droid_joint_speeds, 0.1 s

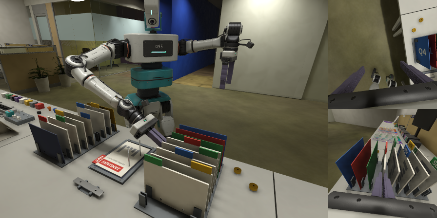R joints 73 52 -107 89 3 -7 -100, 635 -204 101, 72 46 -53, 54 -84 0, 4. L joints 101 36 -88 83 -82 100 -103, 520 200 302, 0 0 -100, 49 -87 0, 128. Torso joints 384. Base. Camera 1130 -510 512, -81 45 -38, 48 87 1

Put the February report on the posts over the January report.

[0.84, 0.13, -0.66, 0.41, 0.39, -0.12, 0.04, 1.00, 0.00, 0.02, 0.00, 0.03, 0.00, 0.00, 0.01, 0.00, 0.001, 0.000, 0.000, 0.00]
